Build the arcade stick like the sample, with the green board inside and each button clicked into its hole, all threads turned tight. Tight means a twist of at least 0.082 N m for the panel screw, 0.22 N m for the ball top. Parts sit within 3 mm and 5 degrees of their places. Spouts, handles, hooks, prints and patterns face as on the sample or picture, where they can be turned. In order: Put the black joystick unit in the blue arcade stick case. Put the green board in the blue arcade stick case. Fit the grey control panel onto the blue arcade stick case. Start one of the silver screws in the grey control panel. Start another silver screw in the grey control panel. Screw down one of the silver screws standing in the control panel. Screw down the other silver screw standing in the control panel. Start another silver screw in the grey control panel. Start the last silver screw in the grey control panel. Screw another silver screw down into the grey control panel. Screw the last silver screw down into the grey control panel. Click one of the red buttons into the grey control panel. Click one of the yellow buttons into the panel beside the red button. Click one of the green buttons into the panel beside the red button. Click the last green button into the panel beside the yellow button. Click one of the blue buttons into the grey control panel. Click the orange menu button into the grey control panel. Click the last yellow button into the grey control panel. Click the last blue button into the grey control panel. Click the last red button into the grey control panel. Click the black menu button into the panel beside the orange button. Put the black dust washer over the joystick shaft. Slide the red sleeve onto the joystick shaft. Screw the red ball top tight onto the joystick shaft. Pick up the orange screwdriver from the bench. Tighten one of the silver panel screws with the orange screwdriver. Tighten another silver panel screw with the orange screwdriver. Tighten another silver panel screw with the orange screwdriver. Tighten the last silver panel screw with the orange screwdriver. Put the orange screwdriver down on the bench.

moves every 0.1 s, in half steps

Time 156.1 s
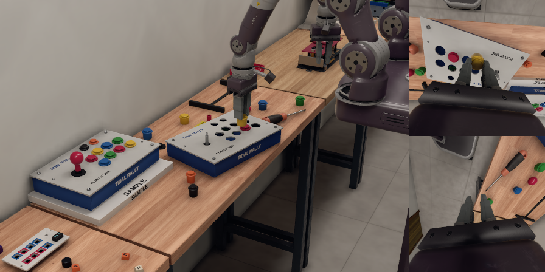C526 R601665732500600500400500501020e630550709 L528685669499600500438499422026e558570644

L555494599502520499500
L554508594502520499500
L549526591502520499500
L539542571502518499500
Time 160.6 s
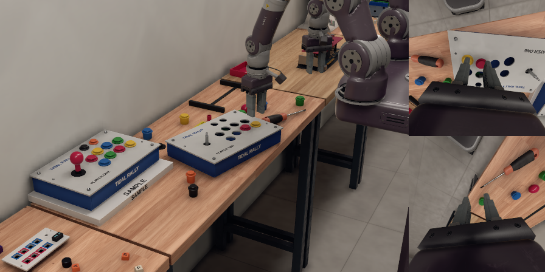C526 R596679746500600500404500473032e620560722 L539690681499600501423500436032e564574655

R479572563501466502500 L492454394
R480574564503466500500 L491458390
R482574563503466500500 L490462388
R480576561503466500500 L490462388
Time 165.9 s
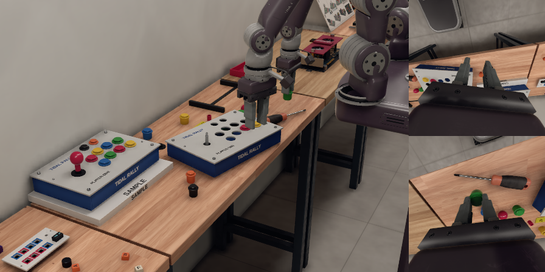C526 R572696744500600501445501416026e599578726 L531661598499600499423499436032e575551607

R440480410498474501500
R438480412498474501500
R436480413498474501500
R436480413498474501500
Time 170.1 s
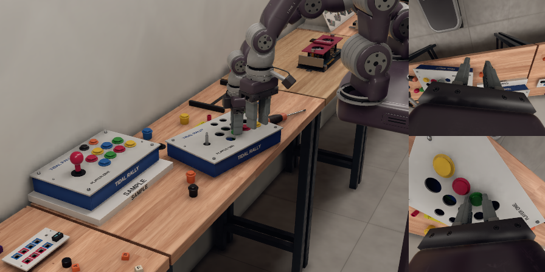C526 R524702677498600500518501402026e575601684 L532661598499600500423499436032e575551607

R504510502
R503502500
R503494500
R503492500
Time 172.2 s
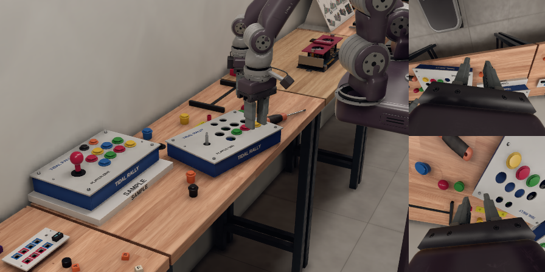C526 R529685721499600500491500400032e582585708 L531661598499600500423499436032e576551607

R517534594502518499500
R513568569502518499500
R508588541501516502500
R506584518501514502500
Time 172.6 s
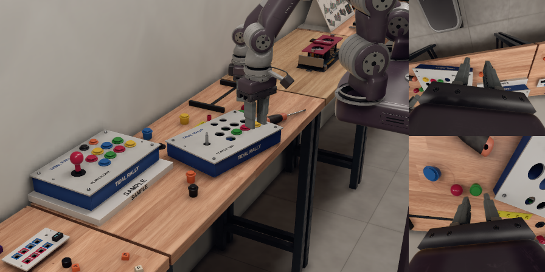C526 R531700734500600500479500402032e580595717 L531661598499600500423499436032e576551607

R505564506501512502500
R504534499501508502500
hold
hold
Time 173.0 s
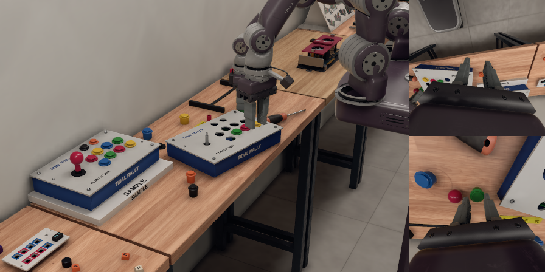C526 R531706734499600500474500403032e579601718 L531661598499600500423499436032e576550607

R502498499500500500500
hold
hold
R501506502
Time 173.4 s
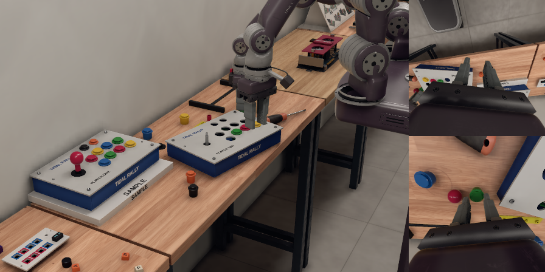C526 R531706734499600500474500403032e579602718 L531661598499600500423499436032e576551607

R501512502
R503518500
R503518500500500500500
R503514500
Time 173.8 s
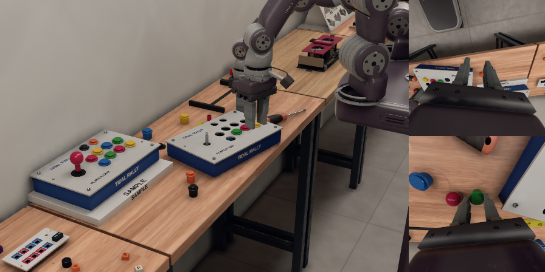C526 R531710734500600500474500403032e578605719 L531661598499600500423499436032e576550607

R503510500
hold
hold
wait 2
R502500499500500500468
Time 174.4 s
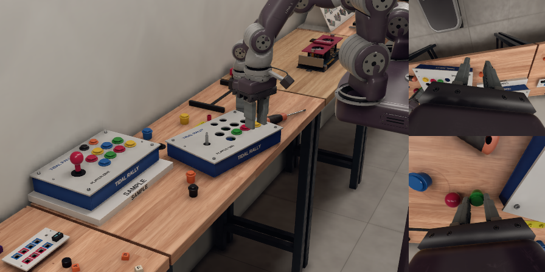C526 R531711734500600500474500403032e578606719 L531661598499600500423499436032e576551607

hold
hold
hold
R503492500
R503474500500498500500
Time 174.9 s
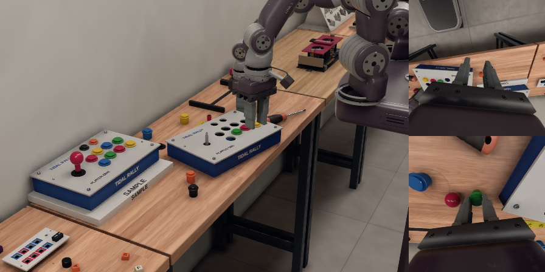C526 R531710734500600500474500403026e578605719 L531661598499600500423499436032e576551607

R502446499500496500500
R501418494500494500500
R500404480500492500500
R502406459499490498500
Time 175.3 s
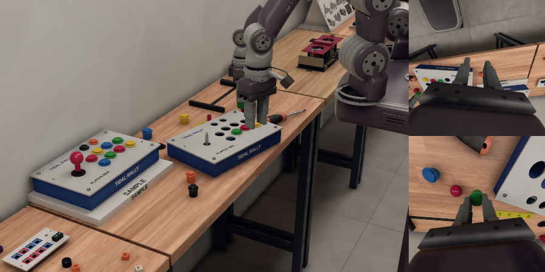C526 R531696732499600501478501402026e581593716 L531661598499600500423499436032e576550607

R502428432499490498500
R503464406499490498500
R504498393500490500500
R504520393500490500500
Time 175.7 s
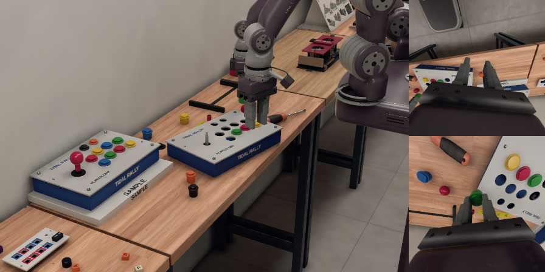C526 R531687715499600501485501401026e583585706 L531661598499600500423499436032e576551607

R506530409500490500500
R506534434497492500500
R505526462497494500500
R502512486
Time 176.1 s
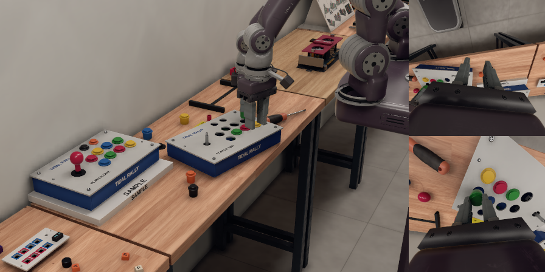C526 R532693700500600501491501400026e580588698 L531661598499600500423499436032e576551607

hold
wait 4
R503498500
hold
hold
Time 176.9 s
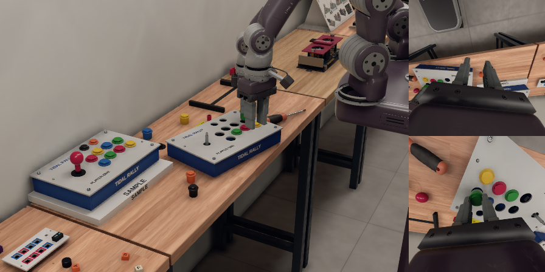C526 R532694699500600500492500400026e580588697 L531661598499600500423499436032e576551607

R502506499501500502500
R502512499
R503516500501500502500
R501516502
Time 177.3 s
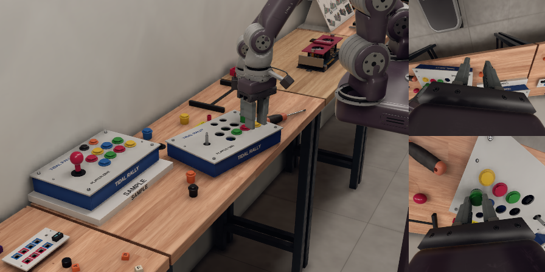C526 R532697699499600501492501400026e580590697 L531661598499600500423499436032e576551607

R503520500
R503522500
R503522500
R503522500
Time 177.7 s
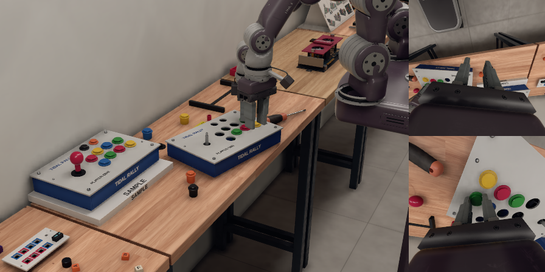C526 R532702699499600501492501400026e578593697 L531661598499600500423499436032e576551607

R503522500
R503522500
R504530502
R504534502
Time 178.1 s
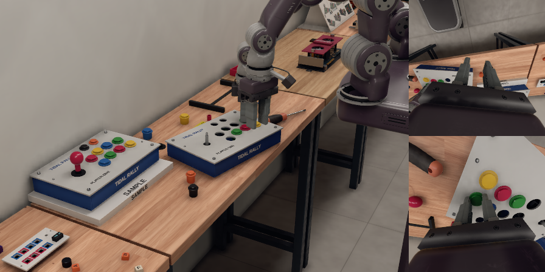C526 R531702699498600501492501400026e578595697 L532661598499600500423499436032e575550607

R504536502
R503534500
hold
hold
R503522500
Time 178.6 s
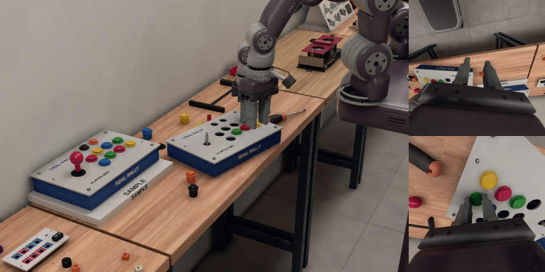C526 R532702699499600501492501400026e578595697 L532661598499600500423499436032e575551607

R503512500
R503502500
R503494500
hold
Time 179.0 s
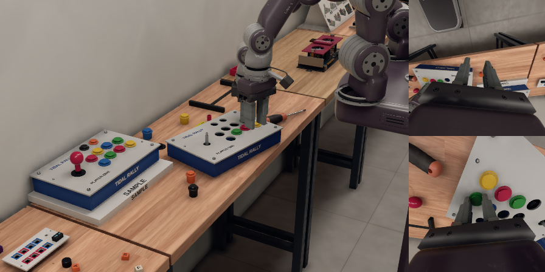C526 R532702699499600501492501400026e578594697 L531661598499600500423499436032e576551607

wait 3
R503494500501500502510
R503494500501500502506
hold
hold
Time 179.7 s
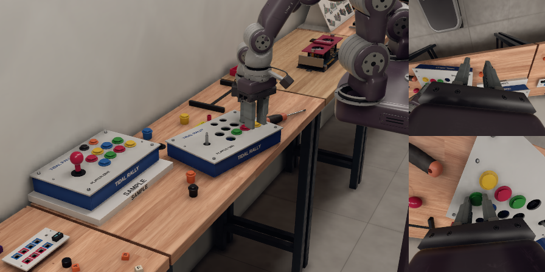C526 R532702699499600501492501400026e578594697 L531661598499600500423499436032e576550607

hold
hold
R506494501
R504484505502502499500
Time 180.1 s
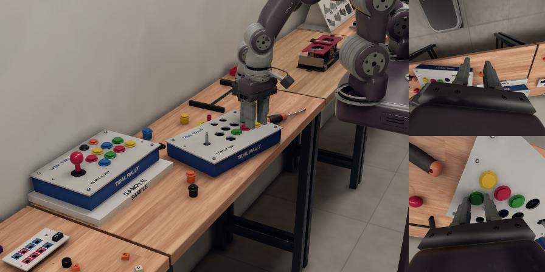C526 R532701699499600501492501400032e579593697 L531661598499600500423499436032e576550607

R505472511500506500500
R517474540500512500500
R530484572500516500500
R538496593499518498500
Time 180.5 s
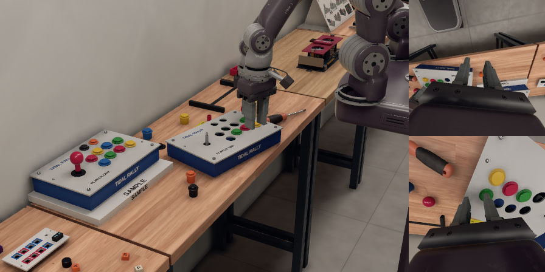C526 R535697707499600501484501401032e581589702 L531661598499600500423499436032e576550607

R540504602500520500500
R540510602500520500500
R540512602500520500500
R541514601500520500500
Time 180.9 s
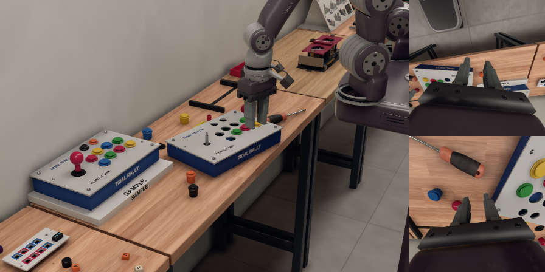C526 R542698729499600500470500405032e585589715 L531661598499600500423499436032e576551607

R541516601502520499500
R540518599502520499500
R537520594500520500500
R530524575500518500500
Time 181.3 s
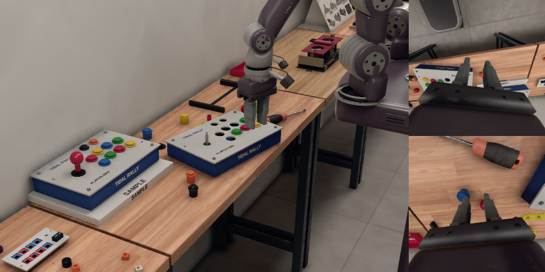C526 R550702749500600500456500410032e588592729 L531661598499600500423499436032e576551607

R521526552503516500500
R512518526
hold
R502498499500500500500
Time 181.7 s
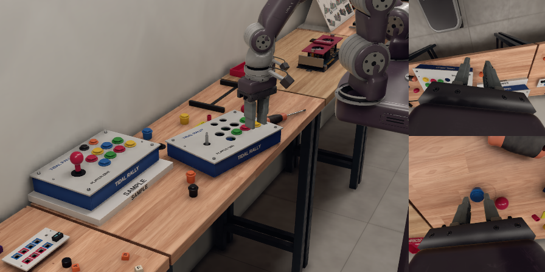C526 R552706757500600501450500413032e589596733 L531661598499600500423499436032e576550607

hold
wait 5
R502498499
hold
R502500499
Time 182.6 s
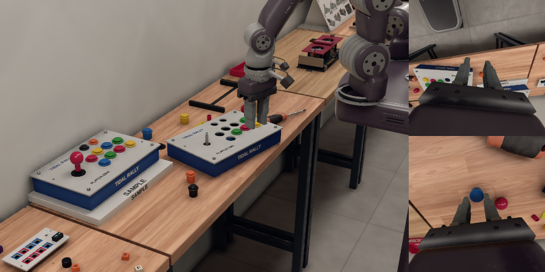C526 R552706756500600500450500413032e589596733 L531661598499600500423499436032e576551607

hold
hold
R502504499
R502510499
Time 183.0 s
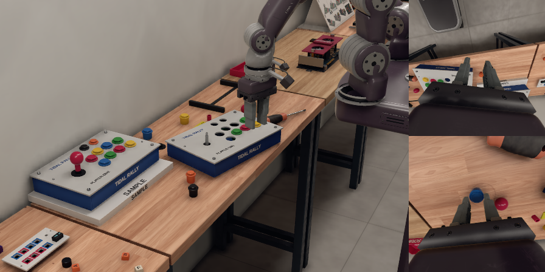C526 R552707756500600500450500413032e589596733 L531661598499600500423499436032e576551607

R500516500
R501518502
R503514500
R503510498
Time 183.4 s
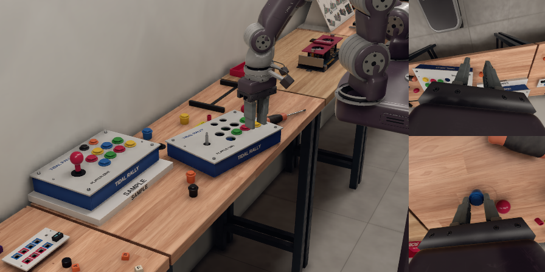C526 R552711756500600500450500413032e588599734 L531661598499600500423499436032e576551607

hold
R502500499
hold
hold
R503500500500500500468
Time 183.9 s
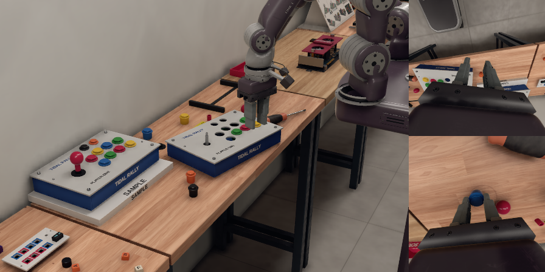C526 R552711756500600500450500413032e588600733 L531661598499600500423499436032e576551607

hold
hold
hold
R503492500
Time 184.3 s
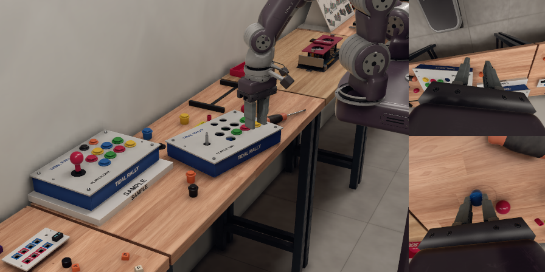C526 R552711756500600500450500413026e588600734 L531661598499600500423499436032e576551607

R503476500
R497454490500498500500
R489434471500494500500
R481430447500492500500
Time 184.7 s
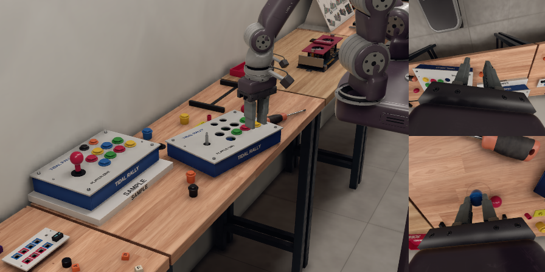C526 R551700752499600501453500412026e589593731 L531661598499600500423499436032e576551607

R473440426500492500500
R467456410499494498500
R464470403499494498500
R461478399498492501500
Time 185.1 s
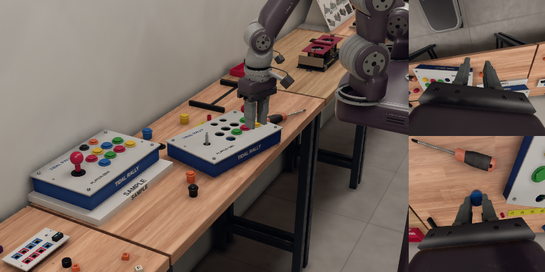C526 R544692733500600501457501410025e587585719 L531661598499600500423499436032e576551607

R461482399498492501500
R463482398498492501500
R463482398498492501500
R461482399498492501500
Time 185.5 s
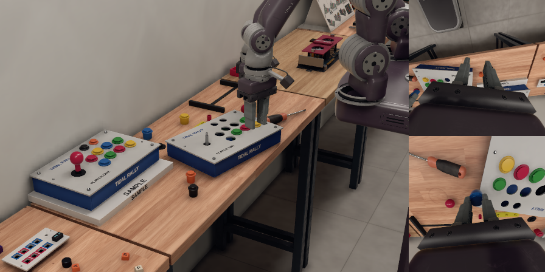C526 R536688712499600501462501408025e584583706 L531661598499600500423499436032e576551607

R461484399497492500500
R463484398499494498500
R463482398498494501500
R463484398498492501500
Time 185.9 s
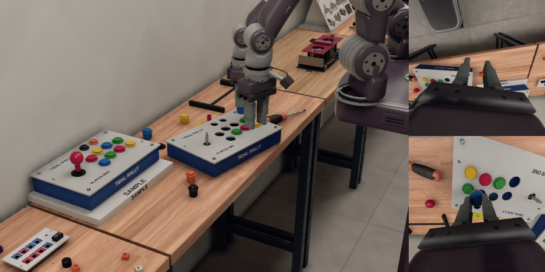C526 R527685691500600501466501406025e581585694 L531661598499600500423499436032e576551607

R463488398498492501500
R464502403498492501500
R466522409498492501500
R474538427498494501500
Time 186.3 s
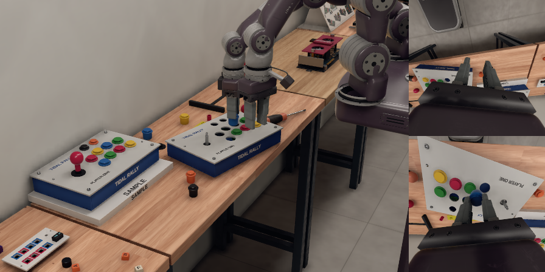C526 R520687670500600501472501404025e578592682 L531661598499600500423499436032e576550607

R487546458500494503500
R495538484
R502520496498498501500
hold
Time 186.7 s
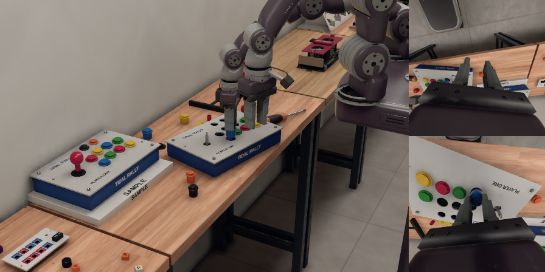C526 R519694667500600500474500403025e576600679 L531661598499600500423499436032e576550607

hold
hold
R501506502
R500512503
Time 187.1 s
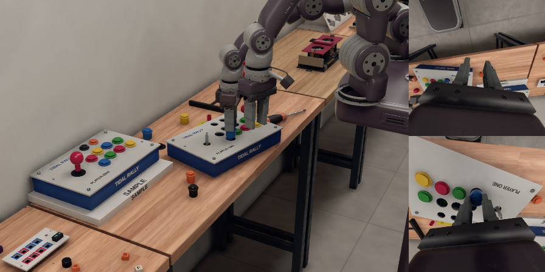C526 R518695667500600500474500403025e575600679 L531661598499600500423499436032e576550607

R502516503
R501516502
R503520500
R503522500
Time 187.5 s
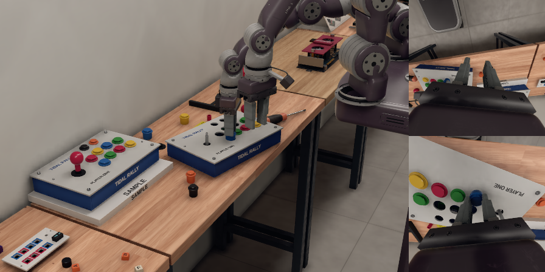C526 R518699667500600500474500403025e575604679 L531661598499600500423499436032e576550607

R504522502
R504522502
R503520500
R503524500
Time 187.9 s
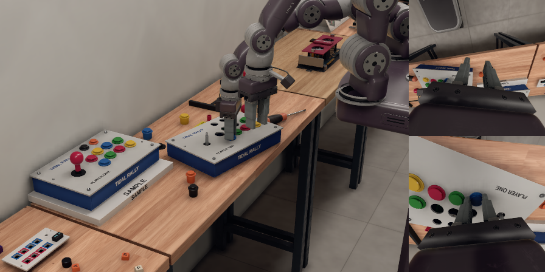C526 R518702667499600500474500403026e574606679 L531661598499600500423499436032e576550607

R503530500
R503534500
R503534500
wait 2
R501522502
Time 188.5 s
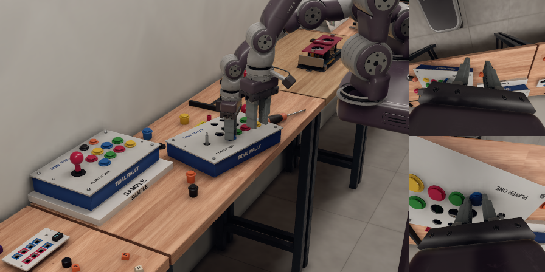C526 R518702667499600500474500403026e574607679 L532661598499600500423499436032e575551607

R501512502
R501502502
R501496502
R501494502
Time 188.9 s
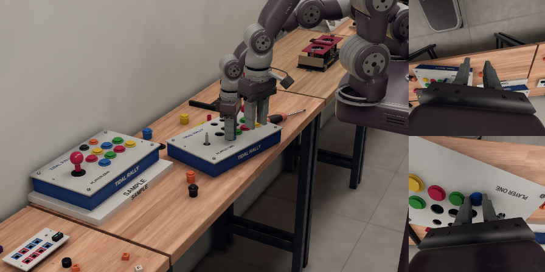C526 R518702667500600500474500403026e574606679 L531661598499600500423499436032e576551607

hold
hold
hold
R501494502501500502510 L503498500500500500493
R501494502501500502506
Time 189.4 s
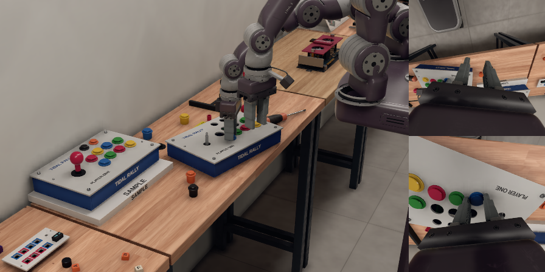C526 R518701667499600500474500403036e574606679 L531661598499600500423499436025e576550607

R504496499500500500500
hold
R503496500 L501502502
R504480502 L488514511500490500500
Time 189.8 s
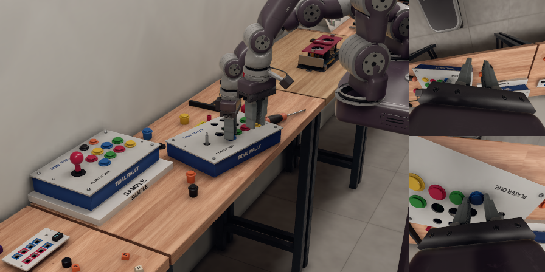C526 R518701667500600500474500403032e574605679 L530662598499600500423499436025e575551607

R508462507 L471528521500478500500
R528448524 L454546531500472500500
R552442544 L441560541500472500500
R571448560 L433568547500472503500
